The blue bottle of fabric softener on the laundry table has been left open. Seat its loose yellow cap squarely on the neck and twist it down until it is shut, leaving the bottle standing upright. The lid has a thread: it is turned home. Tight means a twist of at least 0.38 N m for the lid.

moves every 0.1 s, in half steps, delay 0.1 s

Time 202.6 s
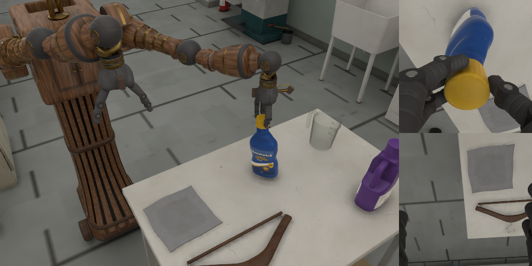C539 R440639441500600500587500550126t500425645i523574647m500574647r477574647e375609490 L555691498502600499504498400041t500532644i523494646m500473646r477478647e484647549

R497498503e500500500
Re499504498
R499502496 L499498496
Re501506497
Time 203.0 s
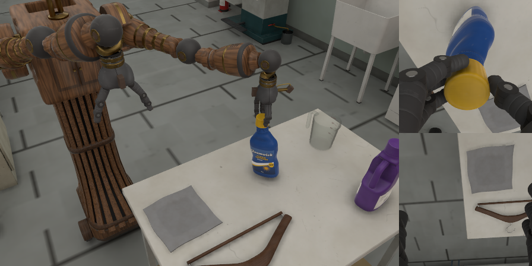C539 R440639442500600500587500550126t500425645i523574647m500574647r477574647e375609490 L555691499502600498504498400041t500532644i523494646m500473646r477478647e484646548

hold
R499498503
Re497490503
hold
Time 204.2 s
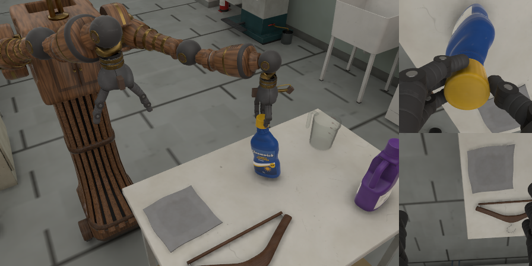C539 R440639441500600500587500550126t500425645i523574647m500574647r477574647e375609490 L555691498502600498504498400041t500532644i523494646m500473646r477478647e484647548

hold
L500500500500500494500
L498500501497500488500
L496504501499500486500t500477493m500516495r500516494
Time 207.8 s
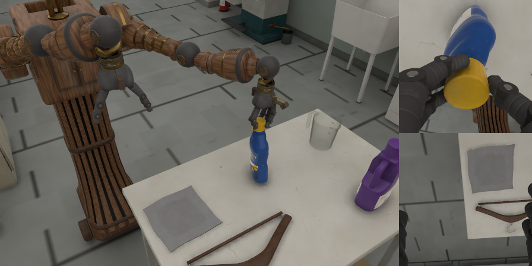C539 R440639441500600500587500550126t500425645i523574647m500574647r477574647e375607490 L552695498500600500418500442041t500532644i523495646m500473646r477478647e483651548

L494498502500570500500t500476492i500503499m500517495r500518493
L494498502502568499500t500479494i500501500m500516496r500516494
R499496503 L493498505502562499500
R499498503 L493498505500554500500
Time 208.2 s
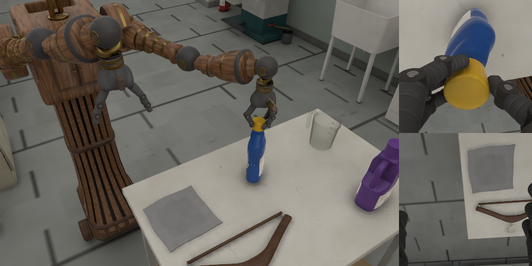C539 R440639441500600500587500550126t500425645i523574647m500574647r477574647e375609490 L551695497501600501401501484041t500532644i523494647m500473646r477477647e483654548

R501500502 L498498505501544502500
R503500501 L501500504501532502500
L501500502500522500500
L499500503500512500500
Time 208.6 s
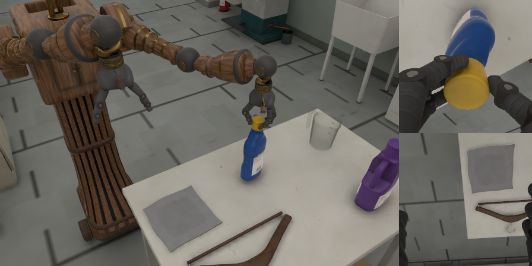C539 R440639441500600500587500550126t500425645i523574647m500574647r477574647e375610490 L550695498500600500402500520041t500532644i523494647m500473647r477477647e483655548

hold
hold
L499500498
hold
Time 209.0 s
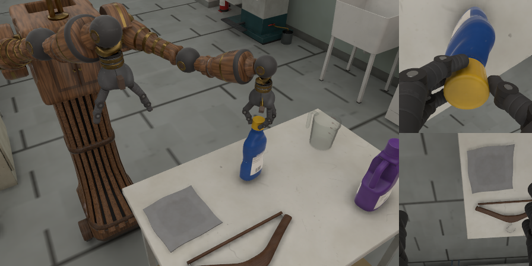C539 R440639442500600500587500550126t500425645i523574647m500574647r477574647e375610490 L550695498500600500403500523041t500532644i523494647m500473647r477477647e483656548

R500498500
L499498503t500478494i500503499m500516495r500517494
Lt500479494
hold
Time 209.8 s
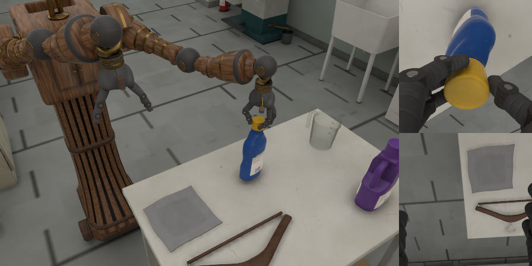C539 R440639441500600500587500550126t500425645i523574647m500574647r477574647e375610490 L550695498500600500403500523041t500532644i523494647m500473646r477477647e483655548

R499498503e498494501 L489500487497500499500
R496496501e498492501 L489502483
L487504479498500501500
R499500496 L490502480
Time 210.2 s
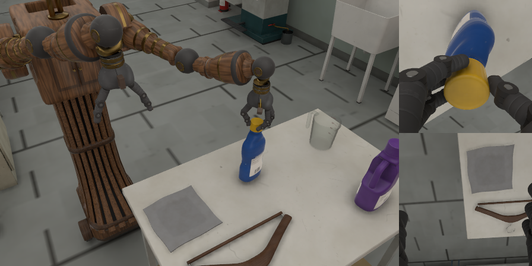C539 R440639442500600500587500550126t500425645i523574647m500574647r477574647e375607490 L548695495500600499403500523041t500532644i523494647m500473646r477477646e482656547

L492500486
L493498494498500501500
L497498499
hold
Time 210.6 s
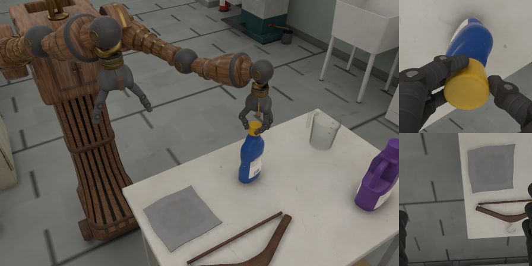C539 R440639441500600500587500550126t500425645i523574647m500574647r477574647e375608490 L546696491500600498403500523041t500532644i523494647m500473646r477478646e481655545

R501498504e503512497 Lr500516494
hold
R500500500
hold
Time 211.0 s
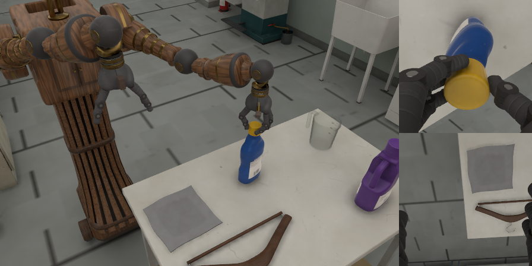C539 R440639441500600500587500550126t500425645i523574647m500574647r477574647e375609490 L546696491499600498403500523041t500532644i523494647m500473646r477478646e481655545

R497496503 L499498503
R501498504 L501498504
hold
hold
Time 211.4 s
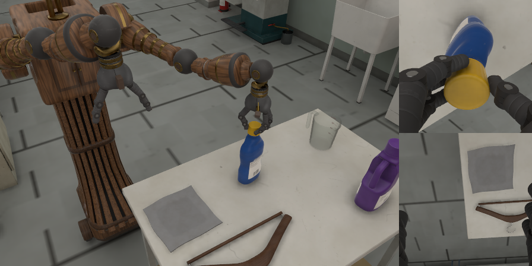C539 R440639442500600500587500550126t500425645i523574647m500574647r477574647e375610490 L546695491499600498403500523041t500532644i523494647m500473646r477478646e481655545

hold
R498498501 L495500498502500499500
L493500492504502499500
L490500487506502498500
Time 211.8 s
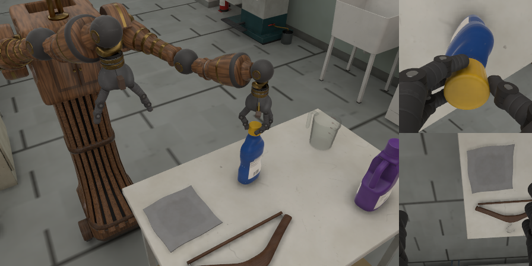C539 R440639442500600500587500550126t500425645i523574647m500574647r477574647e375610490 L546696491500600499403500523041t500532644i523494647m500473646r477478646e481655544

L490500485507500495500
L490500487t500475492i500504498m500517495r500518494
R498498501 L493502494504500499500t500476493r500517494
L498502501t500477493i500503499m500516495
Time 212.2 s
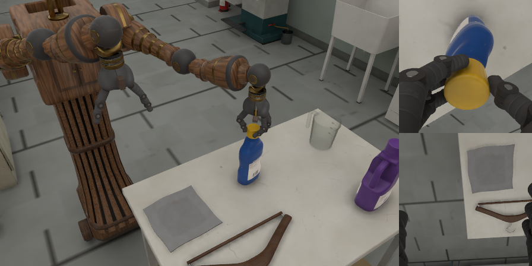C539 R440639441500600500587500550126t500425645i523574647m500574647r477574647e375610489 L544697488502600502403501523041t500532644i523494646m500473646r477478646e479653542

L499504503500502500500t500479494i500502500m500515496r500516495
L498504501500512500500
R501500502e496480506 L499504503500524500500t500477493i500503499m500516495r500517494
L496504506500542500500t500474492i500505498m500518495r500518494
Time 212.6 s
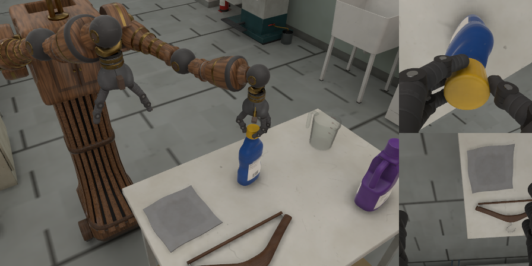C539 R440639441500600500587500550126t500425645i523574647m500574647r477574647e375608490 L544696488503600503404502529041t500532644i523494647m500473646r477478646e479654542

Re501506497 L498506505500560500500t500471490i500507497m500519494r500520493
Re499502498 L497506499500578500500t500470489m500520494r500521492
L497504497502590499500
L496504500502594499500
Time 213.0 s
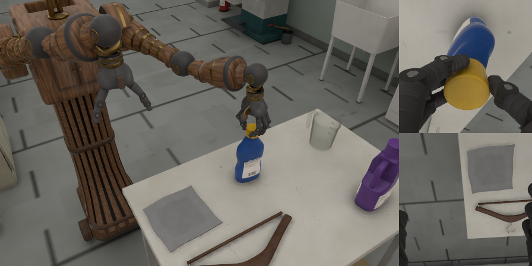C539 R440639441500600500587500550126t500425645i523574647m500574647r477574647e375608490 L543697488504600501429502570041t500532644i523495647m500473646r477478646e478658543

L495504504500594500500
L494504507501594502500
L497504510501596502500
L499504509500596500500
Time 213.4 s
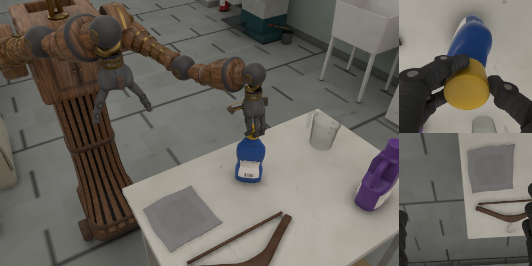C539 R440639441500600500587500550126t500425645i523574647m500574647r477574647e375608490 L542697489504600499482501598041t500532644i523495647m500473646r477478646e479662544

R501498504e503512497 L499502509500592500500
R501498502 L499502509500584500500
R503502501 L503504507500574500500t500472491i500506498m500519494r500520493
L504502505500560500500t500472490i500506497m500520494
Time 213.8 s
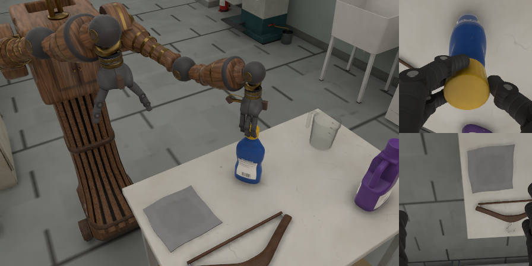C539 R440639441500600500587500550126t500425645i523574647m500574647r477574647e375609490 L542697490503600497554502584041t500532644i523495647m500473646r477478646e480665547

L503502503500546500500t500470489i500507497r500521492
L501502502500526500500
hold
hold
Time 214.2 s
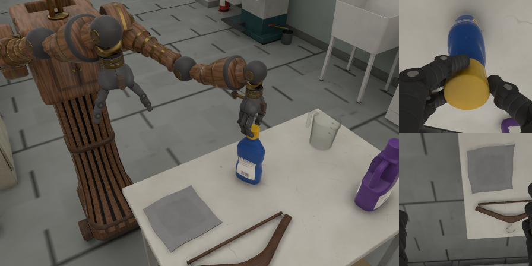C539 R440639442500600500587500550126t500425645i523574647m500574647r477574647e375609490 L542697491502600496575502566041t500532644i523495646m500473646r477478646e480664547

R497498499 L497502499
hold
hold
hold
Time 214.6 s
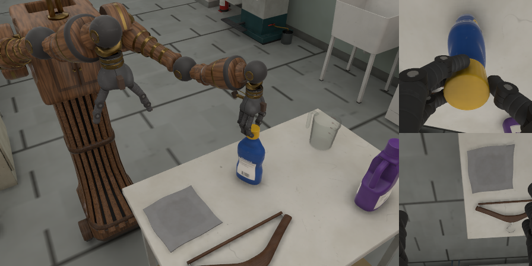C539 R440639441500600500587500550126t500425645i523574647m500574647r477574647e375609490 L542697490502600496575501566041t500532644i523495646m500473646r477478646e480664547

R500500500
hold
hold
hold
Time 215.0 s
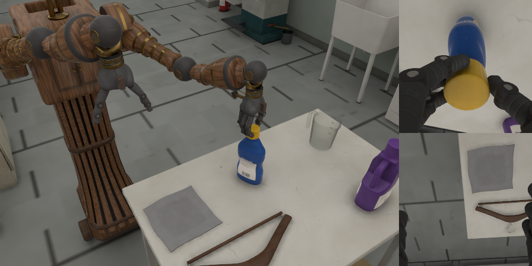C539 R440639441500600500587500550126t500425645i523574647m500574647r477574647e375609490 L542697490502600496575501566041t500532644i523495646m500473646r477478646e480664547

L499498503
Re496484506 L498494505
Re500502500 L499488503
L499482498t500476493i500504498m500518495r500518494
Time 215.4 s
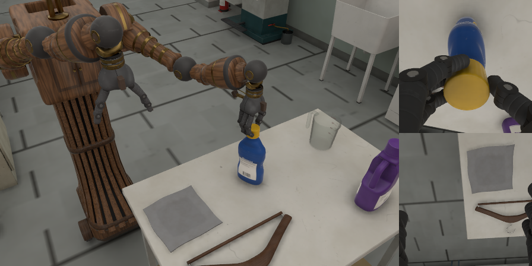C539 R440639442500600500587500550126t500425645i523574647m500574647r477574647e375608490 L542696491501600496575502566041t500532644i523495647m500473646r477478646e480664547

L498480494m500517495
R496498500 L497480497t500473491i500506497m500519494r500519493
Lt500470489i500507497m500521493r500521492
L497486503
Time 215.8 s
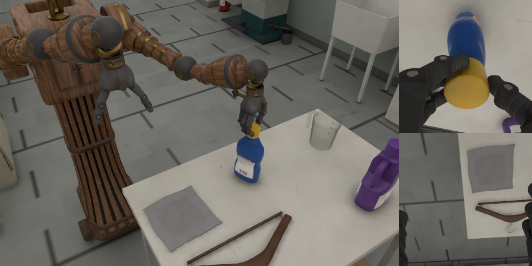C539 R440639441500600500587500550126t500425645i523574647m500574647r477574647e375609490 L542695490501600496575502566041t500532644i523495646m500473647r477477646e480662546

hold
L497486503
R499498503 L498486505
L497488503
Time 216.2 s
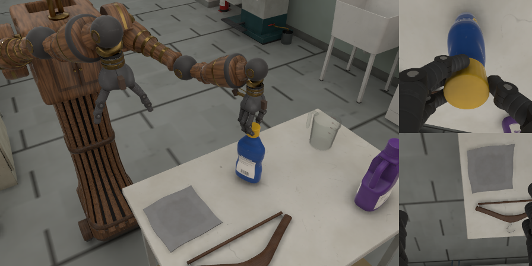C539 R440639441500600500587500550126t500425645i523574647m500574647r477574647e375609490 L542694490501600496575502566041t500532644i523495646m500473647r477477646e480663546

hold
R494498502
R499498503
R499498503
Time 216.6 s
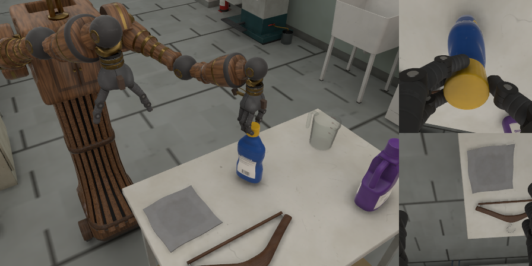C539 R440639441500600500587500550126t500425645i523574647m500574647r477574647e375609490 L542694490501600496575502566041t500531644i523495647m500473647r477477646e480662546

hold
hold
hold
R494498500 L494490500
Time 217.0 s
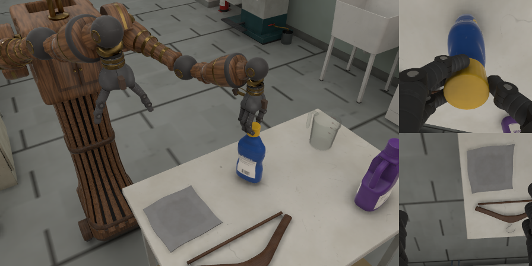C539 R440639441500600500587500550126t500425645i523574647m500574647r477574647e375609490 L543694491501600496575502566041t500531644i523495647m500473647r477477646e480662547

L494490500
R496498501
hold
hold
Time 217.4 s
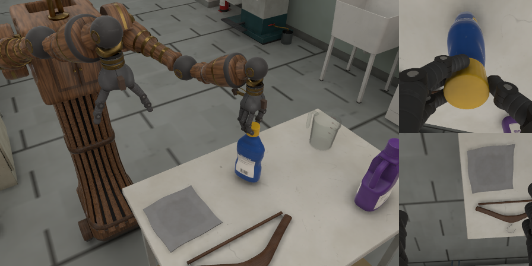C539 R440639441500600500587500550126t500425645i523574647m500574647r477574647e375608490 L542694490501600496575502566041t500531644i523495646m500473647r477477646e480663546

hold
hold
hold
R497506499504504499500t500502500i500498500m500498500r500498500 L496480500500498500500
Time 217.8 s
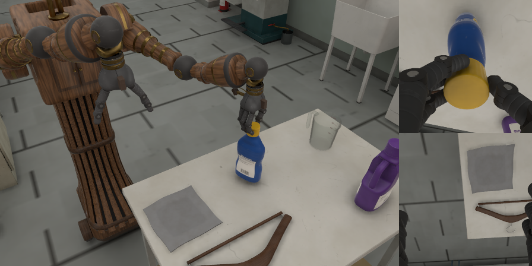C539 R440639441500600500587500550126t500425645i523574647m500574647r477574647e375608490 L542694490501600496575502566041t500532644i523495646m500473647r477477646e480663546

R496516495507510497500t500511500i500489500m500489500r500489500 L494468496500494500500
R494530490511516496500t500512500i500488500m500488500r500488500e498530479 L489466489499482498500
R494538485513518495500t500511499i500489499m500489499r500489499e496538478 L483472485500468500500
R493544483517520493500t500508499i500490499m500490499r500490499e492538475 L479476480500456500500
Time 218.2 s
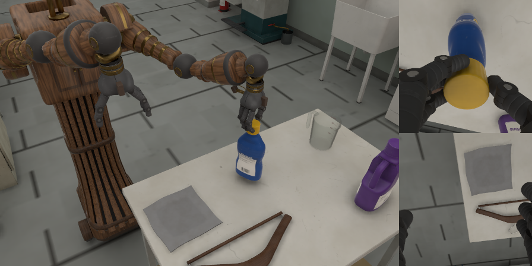C539 R440644440503600506591495542110t500435646i523563647m500563647r477563647e375615486 L541689489502600496568502573041t500531644i523495647m500473647r477477646e479660544

R492544486519522493500t500506500i500496500m500496500r500496500e489534477 L477478479500448500500
R491544488519522493500t500506500i500495500m500495500r500495500e489532472 L471482475500440500500
R492544486519522493500t500498501 L470484467499434498500
R493546483519524493500t500509502i500491501m500491501r500491501 L468488463499430498500
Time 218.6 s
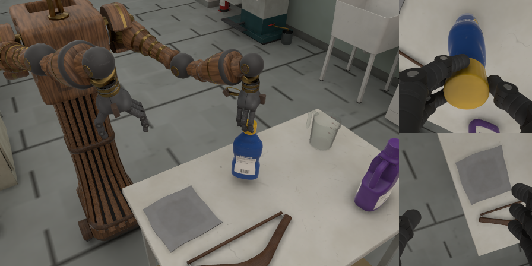C539 R440654437510598519596486526097t500442645i523556647m500556647r477556647e372622480 L536687484503600498532501595041t500531644i523495647m500473647r477477646e476658540

R493548483519524494500t500502499i500499500m500499500r500499500 L469490465500430500500
R496546489519522494500t500503499i500499500m500499500r500499500 L468490469500430500500
R497544493519522493500t500511499i500495500m500495500r500495500 L467488472500430500500
R498546494519522493500t500500499i500502500m500502500r500502500 L466488475500430500500
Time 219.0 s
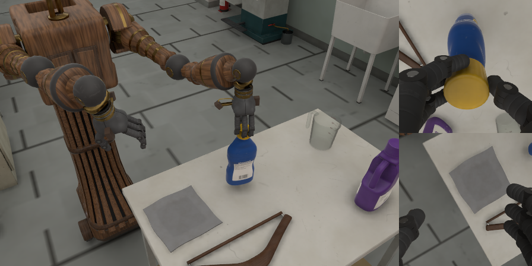C539 R439665433518594530598479506090t500444646i523552647m500552647r477552647e369630475 L530687475504600500480501598041t500531644i523495647m500473647r477477646e472655535

R502548495520522492500 L466490475499430498500
R507546495520522490500 L468494474500430500500
R509546496518522491500 L467494472500430500500
R512544497518522491500 L468490474500430500500
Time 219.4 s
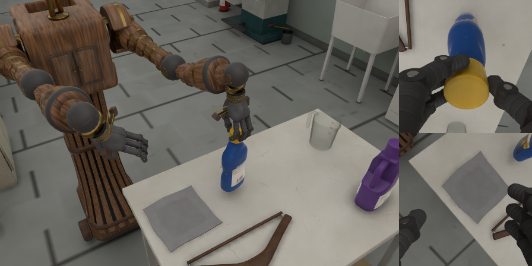C539 R441676432530587540595474486090t500445645i523554647m500554647r477554647e367641472 L524686469503600502433501575041t500531644i523495647m500473647r477477646e468653531

R517542500518522491500 L464490475500430500500
R518542501518522491500 L464490475499430498500
R520538503518522491500 L462490474499430498500
R524538501518524491500 L464492476500428500500
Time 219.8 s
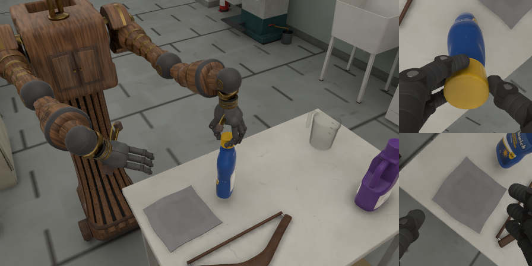C539 R445685432542579545590471466091t500445645i523554647m500554647r477554647e365646471 L516686463502600503405501531041t500531644i523495646m500473647r477477646e464649527

R530536501516524491500 L467494477500428500500
R531538503516522491500 L468494479500430500500
R530534505517522489500 L464492480500430500500
R530534505518524491500 L461490479500430500500
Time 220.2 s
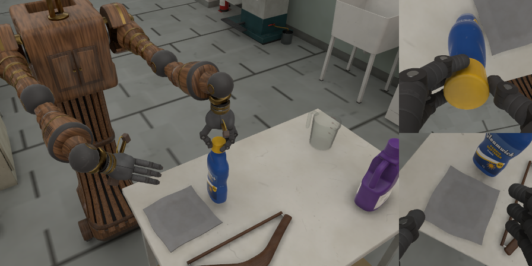C539 R451693432553571546582471450091t500445645i523554647m500554647r477554647e365648471 L510687458500600504401501484041t500531644i523495647m500473647r477477646e462646525

R528534506516524491500 L461490479500430500500
R529536508516522491500 L461492479498430501500
R531536507518524491500e500552511 L461494479498430501500
R533534508518524491500e499552513 L461494479500430500500
